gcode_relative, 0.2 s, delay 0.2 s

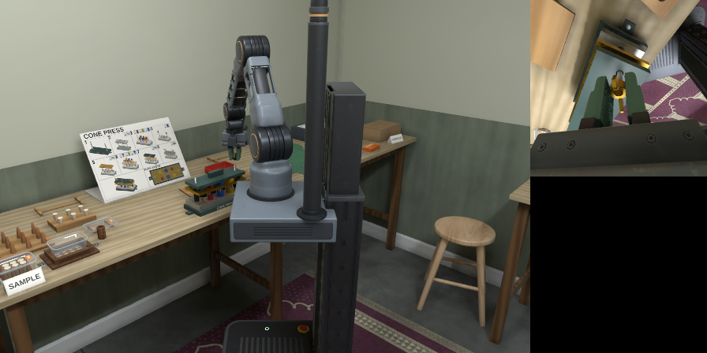R 205 -367 174, 0 -1 -100, -99 14 -1, 18. Base. Camera 60 1339 733, 1 -93 -35, -100 -1 -1

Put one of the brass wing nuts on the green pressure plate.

G91 G1 X0.0 Y0.4 Z0.5 A0.0 B0.0 C0.0 S0.0
